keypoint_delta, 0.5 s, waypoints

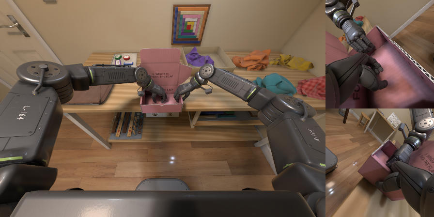R 106 464 419, -5 100 0, -100 -5 -7, 4, tips 13 40 102, 17 57 104, 4 57 104, -10 57 101, -24 72 92. L -23 477 425, -4 100 0, -99 -4 -12, 25, tips 12 -20 104, 18 -57 105, 3 -58 105, -10 -59 102, -23 -61 91. Base. Head 0 52. Camera 1293, 0 79 61, 100 0 0

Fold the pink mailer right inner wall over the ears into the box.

R502511512487498473496496473t499505498i500498500m500500500r500499500l500502500 L500506499493500499504501500t500500500i500490501m500499500l500500500 B500500500
